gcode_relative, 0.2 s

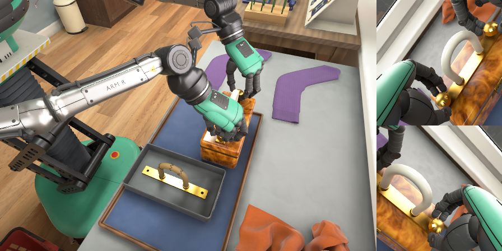R 636 -15 847, 0 0 -100, 100 5 0, 25, tips 15 27 124, 24 66 125, 7 68 125, -10 40 60, -22 39 54. L 651 140 847, 0 1 -100, -85 52 0, 24, tips 16 -27 124, 24 -67 125, 6 -67 125, -9 -40 59, -21 -40 54. Camera 662 -340 1270, -20 60 -78, 96 29 -3

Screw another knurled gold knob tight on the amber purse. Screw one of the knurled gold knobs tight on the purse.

T1 G91 G1 X-0.5 Y0.0 Z-0.4 A0.2 B0.1 C20.1 S29.7
T1 M100 (thumb) -0.3 1.2 0.0
T1 M100 (index) 0.1 -1.1 0.0
T1 M100 (middle) -1.0 -2.9 0.0
T1 M100 (ring) 0.1 -0.1 1.9
T1 M100 (little) 0.9 0.0 3.3
T2 G91 G1 X-0.4 Y0.5 Z0.0 A0.1 B-0.3 C22.3 S29.7
T2 M100 (thumb) -0.9 -1.1 -0.1
T2 M100 (index) 0.0 1.0 0.0
T2 M100 (middle) 0.0 1.1 0.0
T2 M100 (ring) 0.0 0.0 1.0
T2 M100 (little) -0.3 1.0 4.1
